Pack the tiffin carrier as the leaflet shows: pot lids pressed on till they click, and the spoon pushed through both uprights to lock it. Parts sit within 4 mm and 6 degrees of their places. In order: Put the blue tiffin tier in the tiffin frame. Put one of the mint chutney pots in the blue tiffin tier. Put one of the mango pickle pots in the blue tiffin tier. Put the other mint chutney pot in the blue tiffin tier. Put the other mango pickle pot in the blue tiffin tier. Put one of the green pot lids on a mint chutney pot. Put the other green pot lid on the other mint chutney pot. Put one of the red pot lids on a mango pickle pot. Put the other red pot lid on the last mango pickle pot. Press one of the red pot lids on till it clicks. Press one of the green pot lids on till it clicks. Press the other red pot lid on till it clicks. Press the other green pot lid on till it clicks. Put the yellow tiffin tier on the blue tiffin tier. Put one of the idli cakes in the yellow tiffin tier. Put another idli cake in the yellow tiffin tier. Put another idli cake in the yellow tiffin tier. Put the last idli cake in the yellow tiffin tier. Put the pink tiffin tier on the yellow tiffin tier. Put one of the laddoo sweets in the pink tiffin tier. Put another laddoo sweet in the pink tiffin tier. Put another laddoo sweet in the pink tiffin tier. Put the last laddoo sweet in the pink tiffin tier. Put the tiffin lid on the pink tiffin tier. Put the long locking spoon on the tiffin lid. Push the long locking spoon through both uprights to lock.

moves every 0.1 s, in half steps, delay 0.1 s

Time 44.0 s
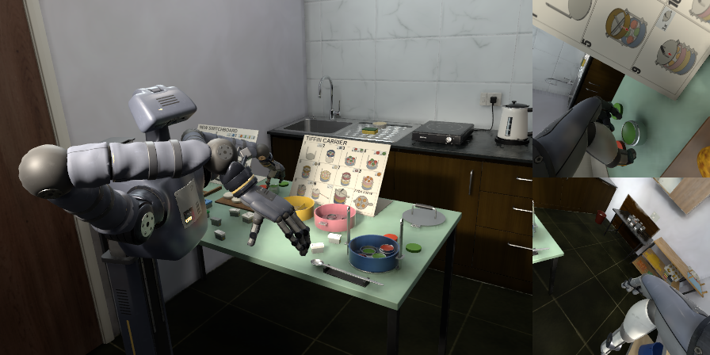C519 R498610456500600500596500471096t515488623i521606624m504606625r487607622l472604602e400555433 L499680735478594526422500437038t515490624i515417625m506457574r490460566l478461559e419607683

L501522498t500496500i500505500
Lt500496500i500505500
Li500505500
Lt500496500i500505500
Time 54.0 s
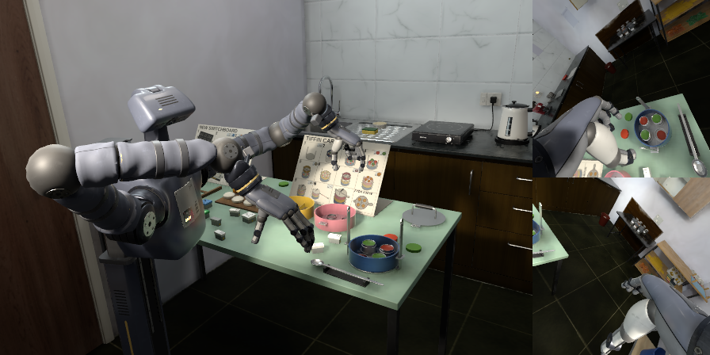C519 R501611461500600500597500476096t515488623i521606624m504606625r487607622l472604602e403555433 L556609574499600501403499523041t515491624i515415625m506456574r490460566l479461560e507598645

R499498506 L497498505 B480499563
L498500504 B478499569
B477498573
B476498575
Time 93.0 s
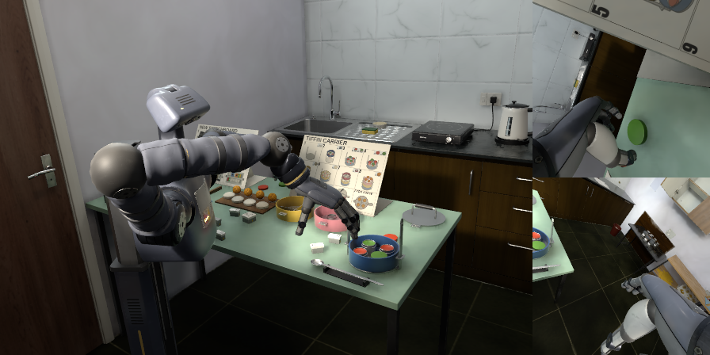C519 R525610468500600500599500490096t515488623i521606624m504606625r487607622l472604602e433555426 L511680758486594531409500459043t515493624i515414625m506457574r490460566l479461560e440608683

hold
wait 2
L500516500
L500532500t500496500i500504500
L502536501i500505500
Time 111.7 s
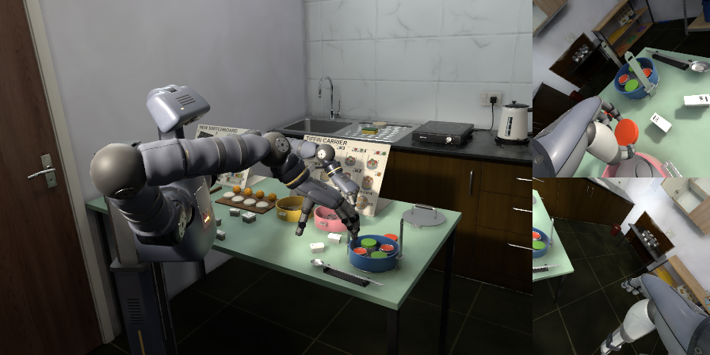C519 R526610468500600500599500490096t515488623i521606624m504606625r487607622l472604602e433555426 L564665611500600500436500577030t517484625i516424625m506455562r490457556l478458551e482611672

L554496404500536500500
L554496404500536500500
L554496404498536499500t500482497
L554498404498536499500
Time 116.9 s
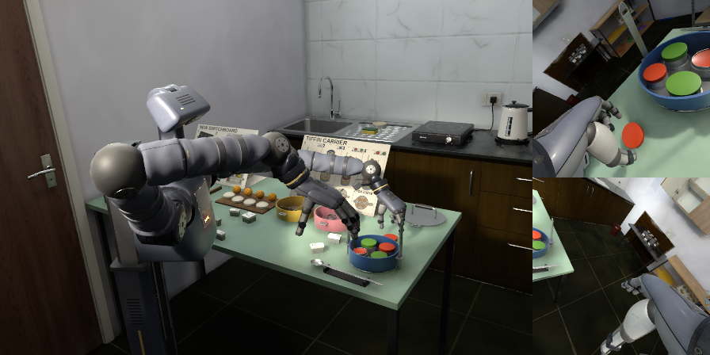C519 R526610468500600500599500490096t515488623i521606624m504606625r487607622l472604602e433555426 L601681601500600500437500578043t515493625i515414626m506457574r490460566l478461560e512621640

hold
hold
hold
L498516499
L498532499t500497500i500502500
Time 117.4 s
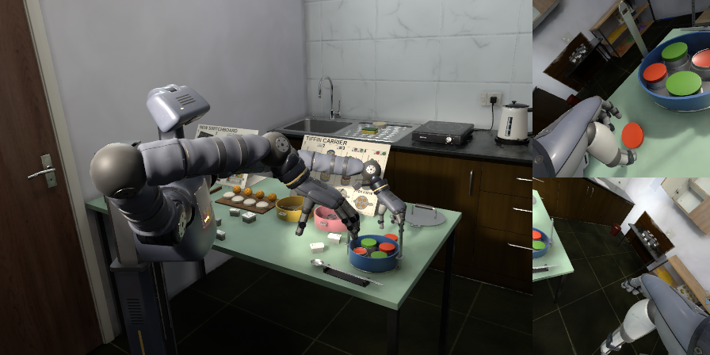C519 R526610468500600500599500490096t515488623i521606624m504606625r487607622l472604602e433555426 L601681601500600500437500578043t515493625i515414626m506457574r490460566l478461560e512621640

L500536500i500503500
L502528501t500497500i500503500
L499518502t500497500i500504500
Lt500497500
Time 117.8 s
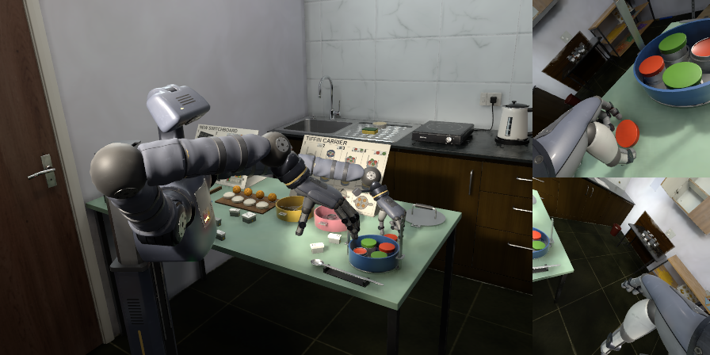C519 R526610468500600500599500490096t515488623i521606624m504606625r487607622l472604602e433555426 L601687601500600500437500578039t515490625i515416626m506457574r490460566l478461560e512624638

Li500504500
L500504500t500497500i500504500
Lt500496500
Li500505500
Lt500496500
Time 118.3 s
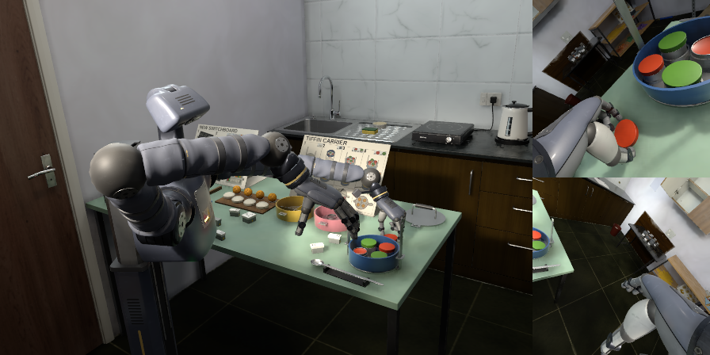C519 R525610468500600500599500490096t515488623i521606624m504606625r487607622l472604602e433555426 L601687601500600500437500578035t515488625i514420626m506457574r490460566l478461560e512625638

Lt501496500i501506500
Li501506500
Lt500500499i500503500
Lt500494499i501507499m500500499l500500499
L497506501t501487498i502513497m500500497r500500497l501500497
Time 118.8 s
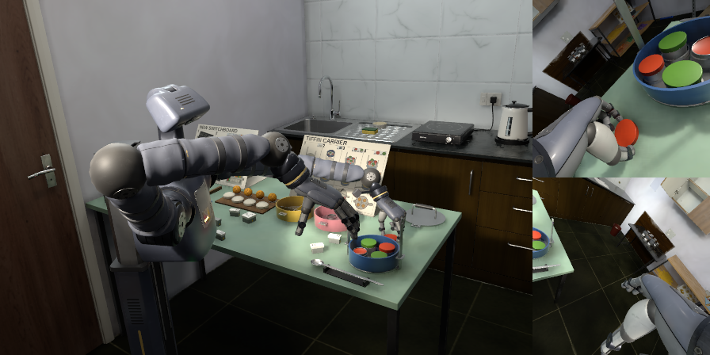C519 R525610468500600500599500490096t515488623i521606624m504606625r487607622l472604602e433555426 L601687601500600500437501578032t515486625i515423626m506457574r490460566l478461560e512625638

Lt501482497i502518496
Lm500500497r500500497l501499497
L499506502t501482498i502517497m500500497r500500497l501500497
Lm500500497l500500498
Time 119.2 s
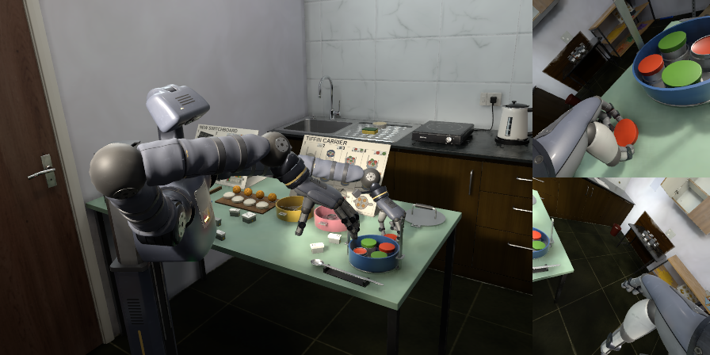C519 R525610468500600500599500490096t515488623i521606624m504606625r487607622l472604602e433555426 L601688601500600500437501578029t515484624i515424625m506456571r490460563l479461557e512625638

Lm500500497r500500497l500500498
hold
Lt501483497i502518497m500500497r500499497l500499498
L497502501
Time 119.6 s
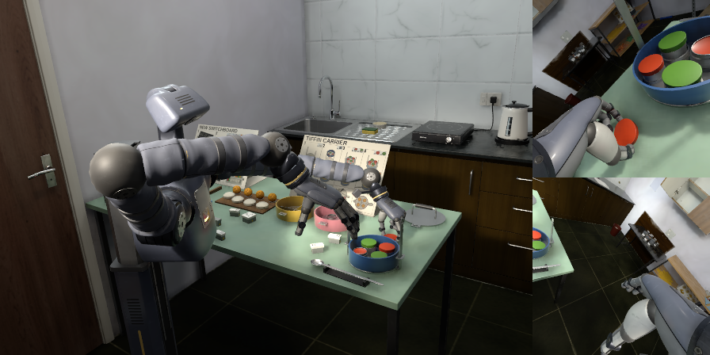C519 R525610468500600500599500490096t515488623i521606624m504606625r487607622l472604602e433555426 L601687601500600500437500578029t515484624i515424625m506456567r490460559l479460554e512625638

L497480501m500500497r500499498l500499498
L496452498
L487422485500508500500e497454521
L471412471500516500500m500499499r500499499l500499499
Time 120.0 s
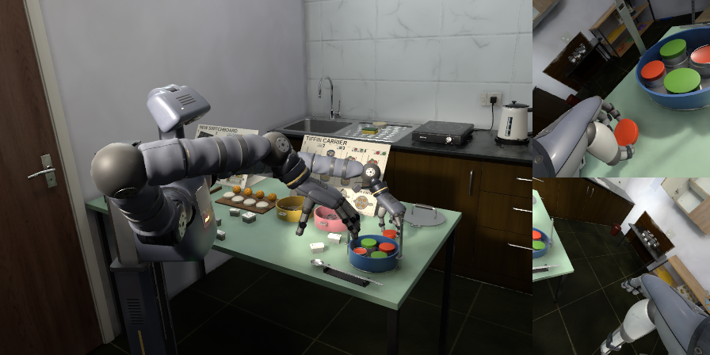C519 R526610468500600500599500490096t515488623i521606624m504606625r487607622l472604602e433555426 L600681601500600500438500578029t515484624i515424625m507456564r490459557l478459551e512622640

L454426452500526500500
L441452437500534500500
L435474432499538502500
L433486431499538502500
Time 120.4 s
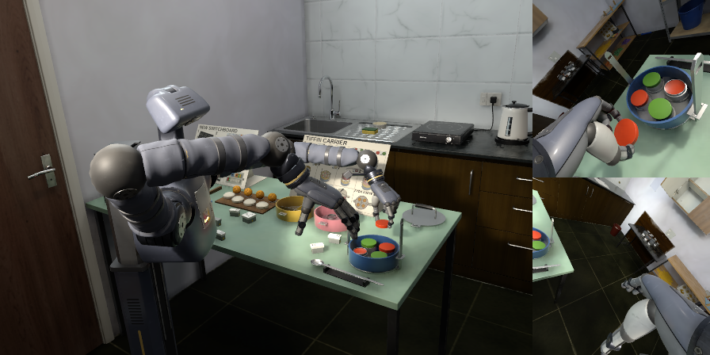C519 R525610468500600500599500490096t515488623i521606624m504606625r487607622l472604602e433555426 L589667589501600500455500589029t515484624i515424625m506455563r490458556l478458551e510615645

L434498429499538502500e504498495
L434506429499538502500
L435514432500538500500
L439518436500534500500
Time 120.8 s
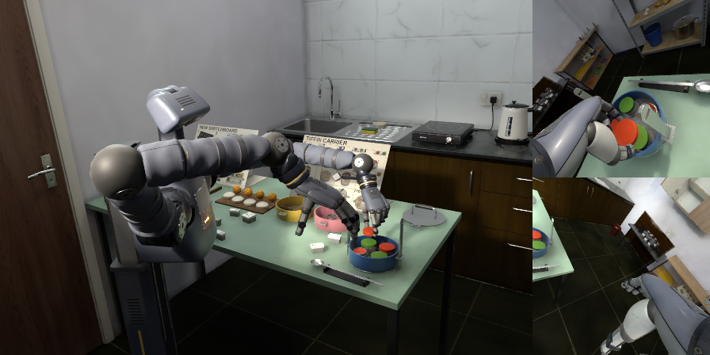C519 R525610468500600500599500490096t515488623i521606624m504606625r487607622l472604602e433556426 L575667574500600500482500598029t515484624i515424625m506455563r490458556l478458551e510614645

L452516451499526502500
L467510467499518502500
L482506481500510500500t502482497r499499500
L494502493500504500500
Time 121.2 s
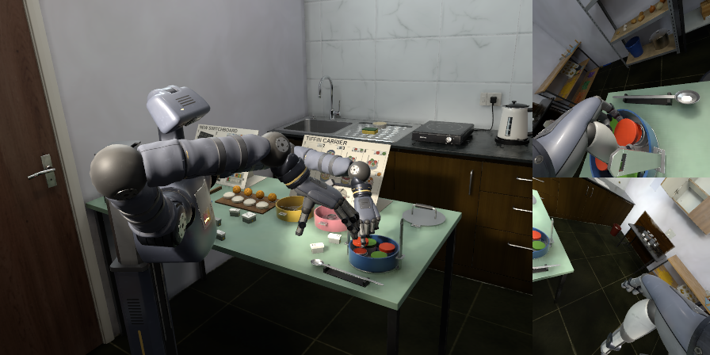C519 R526610468500600500599500490096t515488623i521606624m504606625r487607622l472604602e433556426 L566670565500600500500500600029t515484624i515424625m506455563r490458556l478458551e511617642

L500500500
hold
hold
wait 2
L500514500
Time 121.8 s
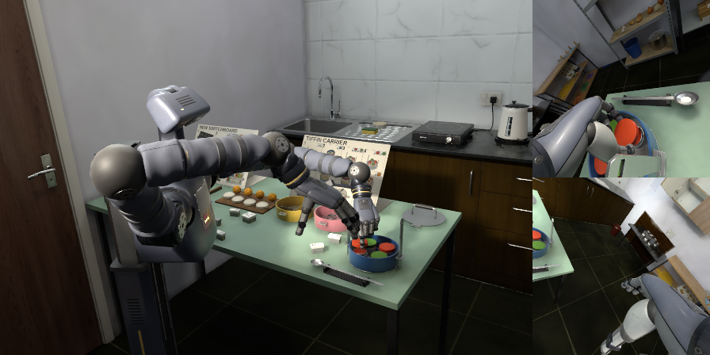C519 R526610468500600500599500490096t515488623i521606624m504606625r487607622l472604602e433556426 L566670565500600500501500600029t516484624i515424625m506455563r490457556l478458551e512617642

L500528500e502506496
L500530500
L502524501
L500520500
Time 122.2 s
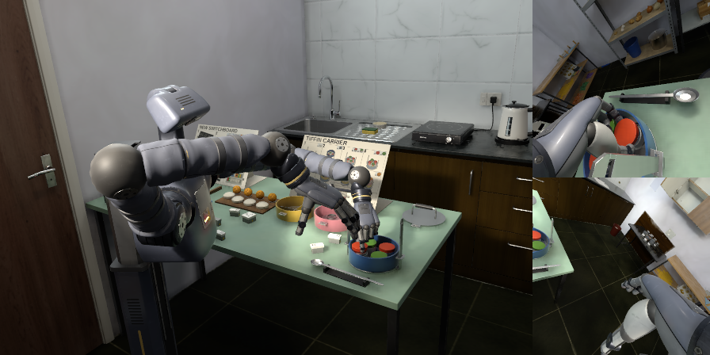C519 R526610468500600500599500490096t515488623i521606624m504606625r487607622l472604602e433555426 L566675564500600500501500600029t516484624i515424625m506455563r490457556l478458551e512618641

L500514500
L500508500
hold
hold
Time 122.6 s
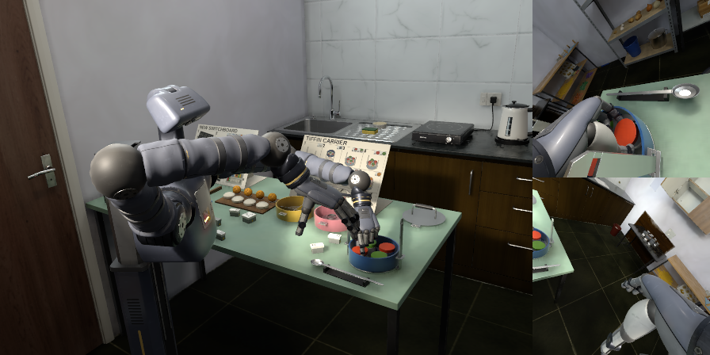C519 R526610468500600500599500490096t515488623i521606624m504606625r487607622l472604602e433555426 L566678565500600500501500600029t516484624i515424625m506455563r490457556l478458551e512620641

Lt501487498i501513498
Lt500495500i500505500
Lt500501500i500499500
Lt500502500i500498500
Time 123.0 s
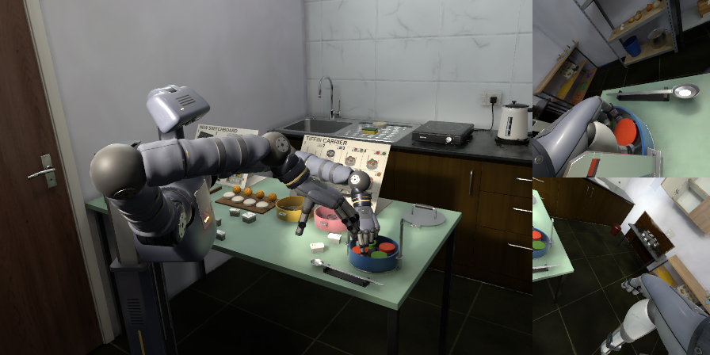C519 R526610468500600500599500490096t515488623i521606624m504606625r487607622l472604602e433555426 L566678565500600500501500600030t516485625i515423626m506455563r490457556l478458551e512620641

Lt500503500i500497500
hold
Li500498500m500500501
Lm500501505r500500503l500501501
L499498502t499500500m500500506r500501504l501502505
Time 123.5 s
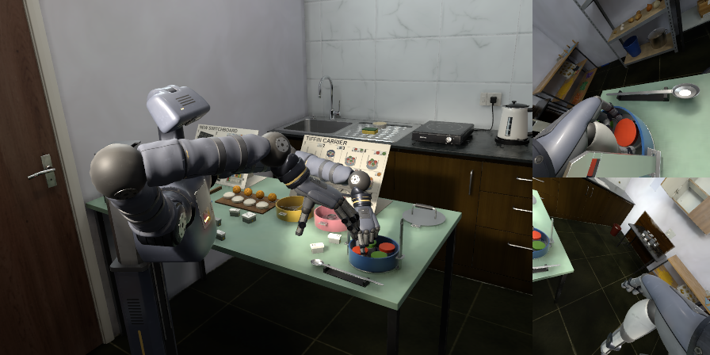C519 R526610468500600500599500490096t515488623i521606624m504606625r487607622l472604602e433555426 L566678565500600500501500600035t516488625i515420626m506455563r490457556l478458551e512620641

L500484500m500500506r501504505l501502504
L500470500t500499500m500500506r500502505l501501506
L500466500t500499500r500500504
L497472501m500500503r500499503l500500504
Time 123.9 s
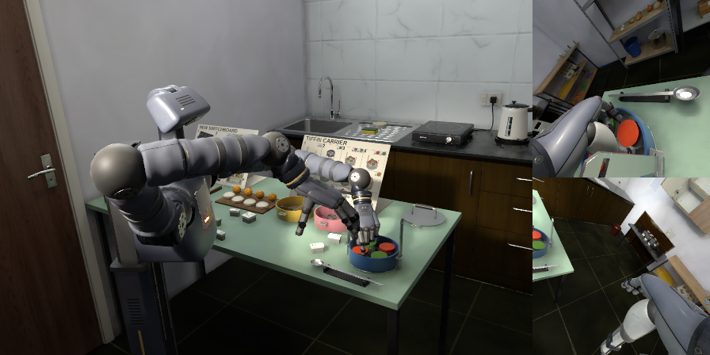C519 R526610468500600500599500490096t515488623i521606624m504606625r487607622l472604602e433555426 L566675565500600500501500600035t515488625i515419626m506456571r490460562l479461556e512619641

L498484499r500500502l500500502
L500494500
hold
Lr500500501
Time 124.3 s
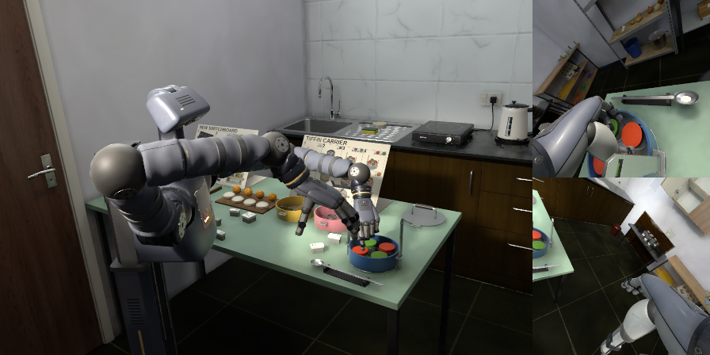C519 R526610468500600500599500490096t515488623i521606624m504606625r487607622l472604602e433555426 L566671565500600500501500600035t515487625i515419626m506456574r490460565l478461560e512617642

hold
Lt516493500i500490499m499500506r500500502
Lt542471493i503473496m498490532r500502514l501501506
Lt552448477i506451482m497447550r497477546l497493530
Lt534434461i508455477m498403527r493425547l487458543
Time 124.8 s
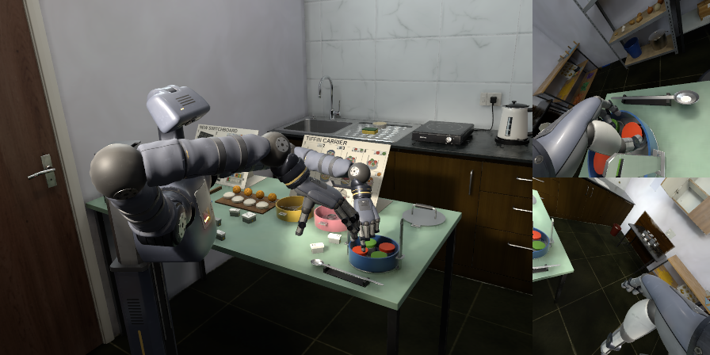C519 R526610468500600500599500490096t515488623i521606624m504606625r487607622l472604602e433555426 L566671565500600500501500600030t547470622i517399623m505452598r490462577l479462565e512617642

Lt501437456i508473482m500406491r493397510l479425521
Lt485460471i506490491l486428493
Lt488485491i503494494m501489492r500477488l495465486
Lt498501503i498506506m500508507r500499499l499489491
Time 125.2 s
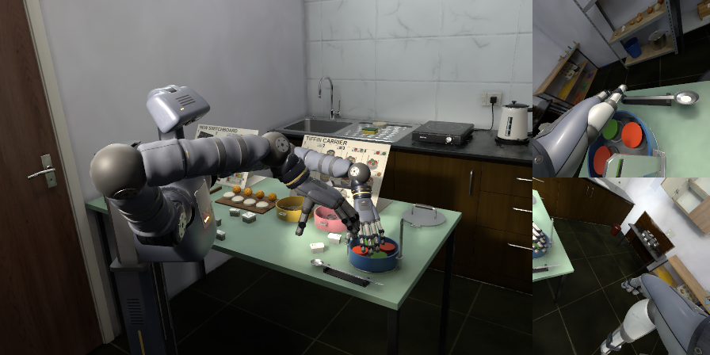C519 R526610468500600500599500490096t515488623i521606624m504606625r487607622l472604602e433555426 L566671565500600500501500600029t562399575i526362602m504350605r483360602l460385592e512617642

Lt496514510i491537524m499549521r501522513l500504504
Lt487527513i491572527m500589499r504571510l506539515
Lt475539506i496579512m502585465r507592474l515573497
Lt468540495i499550500m503549450r506566450l516567466
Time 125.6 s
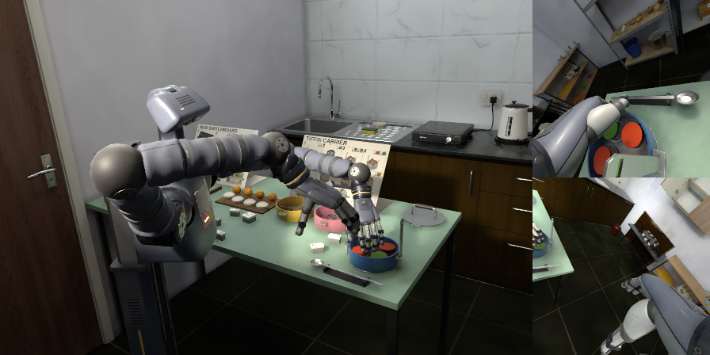C519 R526610468500600500599500490096t515488623i521606624m504606625r487607622l472604602e433555426 L566671565500600500501500600000t551419589i516415629m503428618r486416619l465409604e512617642

Lt477527492r503523456l504536458
L500500500t488514495i500504499l505507474
Lt496505498i500503499m500501497r500500494l503500492
Lt497504499r500500498l501499497
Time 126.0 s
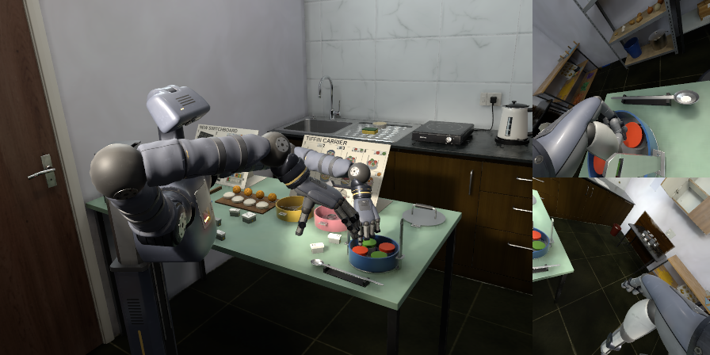C519 R526610468500600500599500490096t515488623i521606624m504606625r487607622l472604602e433555426 L566671565500600500501500600000t524452581i517449625m506456575r490460567l477462561e512617642

L500504500493506501500i501504499
L499510502487510500500i501504499
L500516504482514501500i500502499
L502516505481514502500i500499500
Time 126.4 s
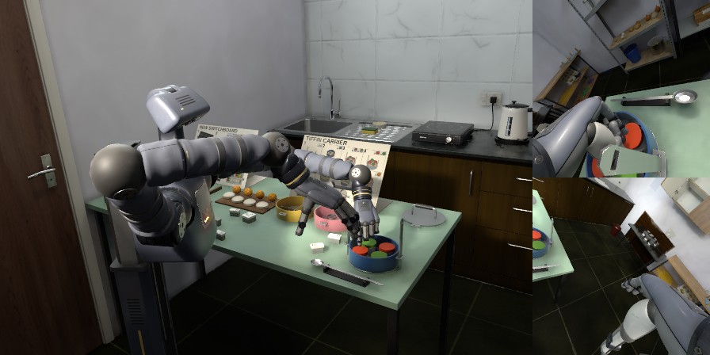C519 R526610468500600500599500490096t515488623i521606624m504606625r487607622l472604602e433555426 L566672565499600494506506600000t521455581i518453624m506456575r490460566l477461559e511620642

L501514503484512501500i500499500
L500510500488510501500i500501500
L500506500493506501500
hold
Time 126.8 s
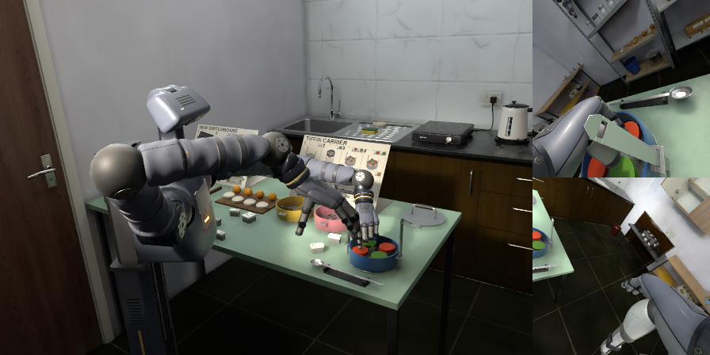C519 R526610468500600500599500490096t515488623i521606624m504606625r487607622l472604602e433555426 L566675565497599483514517598000t521455581i517453624m506456575r490460566l477461559e510625641

Li500499500
hold
Li500498501
Li500501500
